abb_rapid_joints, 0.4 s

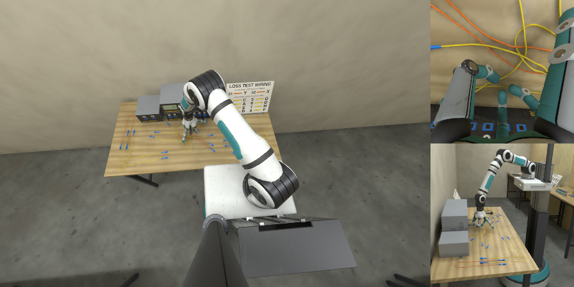R joints -32 66 83 0 31 -8, 551 312 23, 0 0 -100, 76 65 0, 24, tips 0 -20 133, 113 -37 129, 11 16 132, -11 16 132, -112 -36 130. Torso joints 867. Base. Camera 3 185 950, 41 -3 -91, -8 -100 0
MoveAbsJ [-32.4,65.9,83.1,0.0,31.1,-8.4], vmax, fine, tool0;
g_MoveTo 23.9;
Set_thumb [0.0,-20.2,132.6];
Set_index [113.3,-36.6,128.6];
Set_middle [11.4,16.3,132.1];
Set_ring [-11.3,16.2,132.2];
Set_little [-111.7,-36.0,130.4];
Set_torso [866.6];
Set_base [0.0,0.0,0.0];

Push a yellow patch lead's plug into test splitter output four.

MoveAbsJ [-33.2,69.0,81.1,0.0,30.1,-5.6], vmax, fine, tool0;
g_MoveTo 24.0;
Set_index [112.4,-36.7,129.2];
Set_middle [11.7,16.5,132.1];
Set_ring [-11.7,16.5,132.2];
Set_little [-113.2,-37.0,129.0];
Set_base [-0.1,0.0,0.0];
